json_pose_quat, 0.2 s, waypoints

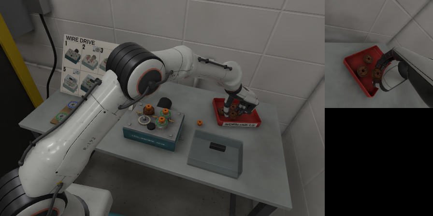R 657 -533 50, 0 0 -100, 53 -85 0, 42, tips 21 35 177, 34 98 178, 9 98 177, -14 60 80, -31 60 72. Base. Camera -69 -294 699, 72 10 -68, 18 -98 4
{"arm": {"position": [0.657, -0.533, 0.050], "rotation": [0.001, -0.961, -0.278, 0.002], "gripper": 0.042, "thumb": [0.021, 0.035, 0.177], "index": [0.034, 0.098, 0.178], "middle": [0.009, 0.098, 0.177], "ring": [-0.014, 0.060, 0.080], "little": [-0.031, 0.060, 0.072]}, "base": [0.000, 0.000, 0.000]}

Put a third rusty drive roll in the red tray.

{"arm": {"position": [0.658, -0.532, 0.035], "rotation": [0.000, -0.961, -0.278, 0.001], "gripper": 0.027, "thumb": [0.023, 0.054, 0.172], "index": [0.033, 0.087, 0.175], "middle": [0.009, 0.089, 0.174], "ring": [-0.014, 0.061, 0.080], "little": [-0.031, 0.059, 0.073]}}
